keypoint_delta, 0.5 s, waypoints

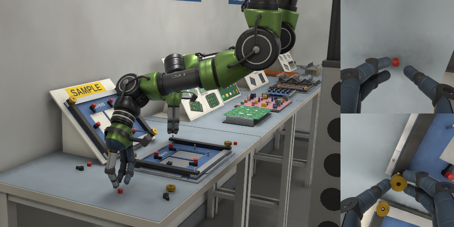R 18 412 1586, 0 100 0, 6 0 -100, 16, tips 0 -17 145, 12 17 147, -12 16 147. L -121 436 1133, 0 100 0, -41 0 -91, 18, tips 0 18 146, 12 -17 147, -12 -17 146. Base. Camera 468, 1 22 98, 100 -3 0

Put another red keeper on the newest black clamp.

R501507499501501486499501515t500506498i500492497m500495498 L500515500501500503498500495t500499500i500500500m500500500 B500500500
